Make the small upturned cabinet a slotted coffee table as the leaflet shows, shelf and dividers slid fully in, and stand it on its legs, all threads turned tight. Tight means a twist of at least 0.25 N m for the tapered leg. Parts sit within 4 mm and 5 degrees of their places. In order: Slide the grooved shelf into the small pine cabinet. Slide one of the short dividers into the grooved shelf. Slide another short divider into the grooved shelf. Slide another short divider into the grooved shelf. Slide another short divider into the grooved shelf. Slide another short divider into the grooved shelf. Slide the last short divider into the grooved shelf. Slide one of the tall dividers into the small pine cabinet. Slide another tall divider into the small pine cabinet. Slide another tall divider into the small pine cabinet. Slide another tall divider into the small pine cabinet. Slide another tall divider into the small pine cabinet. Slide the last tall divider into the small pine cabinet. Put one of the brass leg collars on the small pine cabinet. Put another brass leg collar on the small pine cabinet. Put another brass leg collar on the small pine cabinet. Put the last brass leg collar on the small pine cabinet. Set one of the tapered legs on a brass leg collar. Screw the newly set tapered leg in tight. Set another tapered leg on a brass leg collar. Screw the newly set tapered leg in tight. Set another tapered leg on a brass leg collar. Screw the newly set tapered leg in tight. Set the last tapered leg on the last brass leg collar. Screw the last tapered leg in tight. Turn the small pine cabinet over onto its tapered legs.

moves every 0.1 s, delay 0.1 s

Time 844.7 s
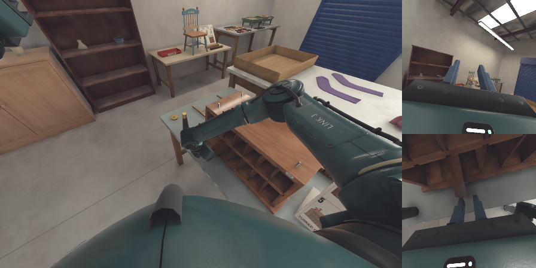C547 R516638345540587528557500418020e557548322 L414492340492454588600500509042e369544242 E489547

R524501516
R521500515
R517500512
R510500507
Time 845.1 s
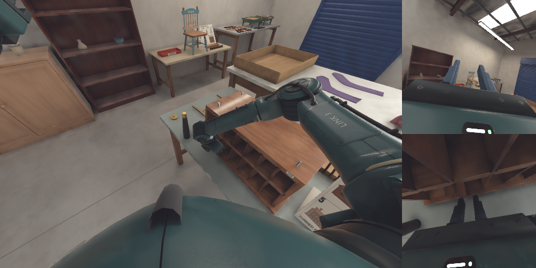C547 R526637352540587528557500418020e564546322 L414491340492454588600500509042e369544242 E489547

hold
hold
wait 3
R499501500
hold
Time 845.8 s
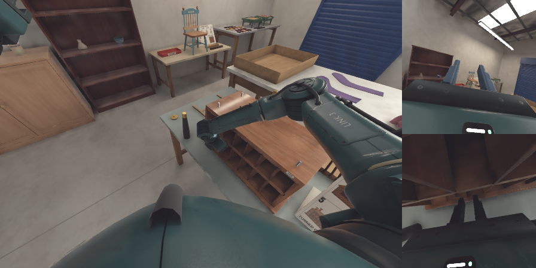C547 R527637353540587528557500418020e565546322 L414491340492454588600500509042e369544242 E489547

hold
hold
R501500500
R503500502
R505500503
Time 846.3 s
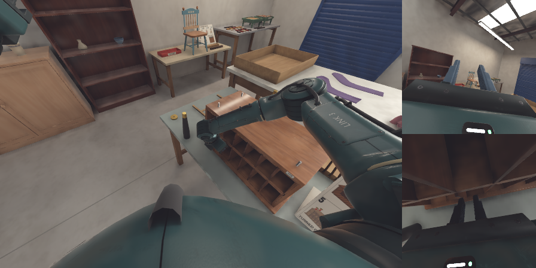C547 R528637354540587528558500418020e565547322 L414491340492454588600500509042e369544242 E489547

R505500504
R505500504
R505500504
R507500504500500500500
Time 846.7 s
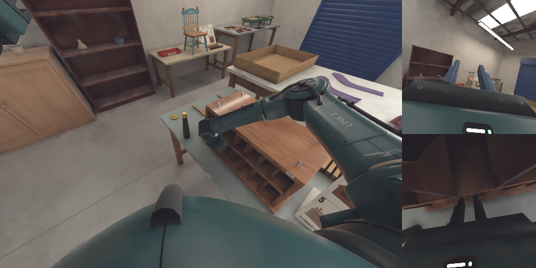C547 R529637355539588528558500419020e567546322 L414491340492454588600500509042e369544243 E489547

R500500500
hold
R500501500
hold
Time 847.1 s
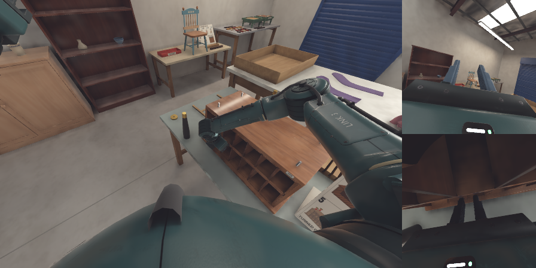C547 R529637354539588528558500419020e566547321 L414491340492454588600500509042e369544242 E489547

hold
hold
R492498493
R483493487500500500496
R481477487500500500500
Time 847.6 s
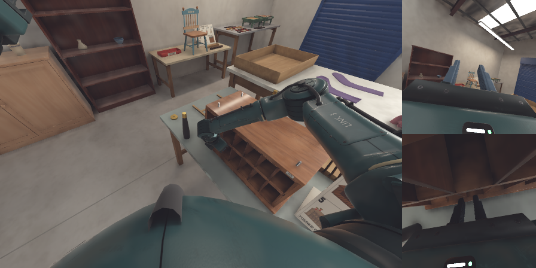C547 R525636351539588528558500419016e564546322 L414491340492454588600500509042e369544242 E489547

R487462492e499478502
R494452496e504470502
R499449498e510468499
R501447500e510471498
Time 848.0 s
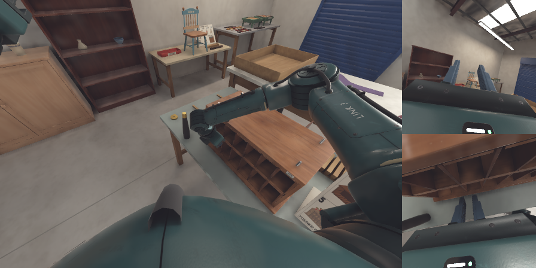C547 R522616349539588529558501419016e566534322 L414491340492454588600500509042e369544243 E489547

R505447501e513471496
R513450503e518473494
R522456506e525477491
R533465509e532481488
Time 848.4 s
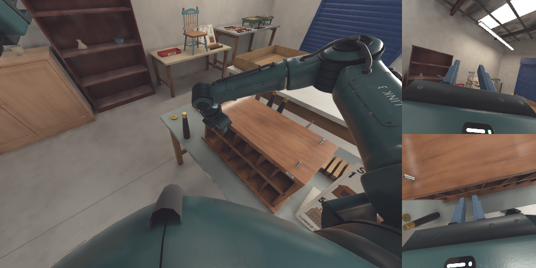C547 R527595351539588529558501419016e575523319 L414492340492454588600500509042e369544242 E489547

R542475511499500500500e538487485
R548486512e541495483
R550494513499500501500e541500481
R551498513e538502480
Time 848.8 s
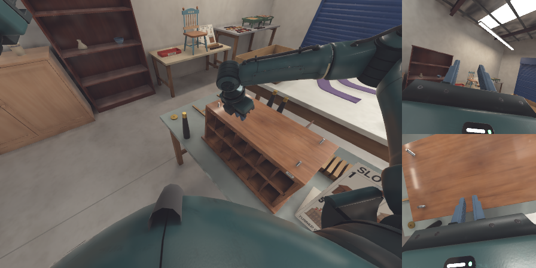C547 R547588356538588528558501419016e593520312 L414491340492454588600500509042e369544242 E489547

R551499514e535504479
R551500513500500500500e533507478
R551500513499500501500e529505478
R551500513
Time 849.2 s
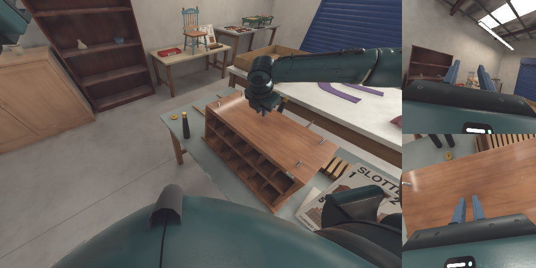C547 R569587362537589527558501419016e607522302 L414491340492454588600500509042e369544242 E489547

R551500513
R550500513500499500500
R551500513500499501500
R551500514e514504484
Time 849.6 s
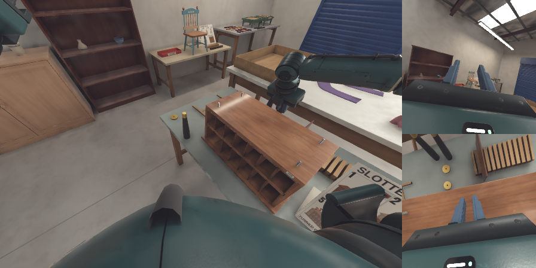C547 R592587367536589527559501419016e616526293 L414491340492454588600500509042e369544242 E489547

R551500514499500500500
R550499513499500501500
R550501513
R550506513
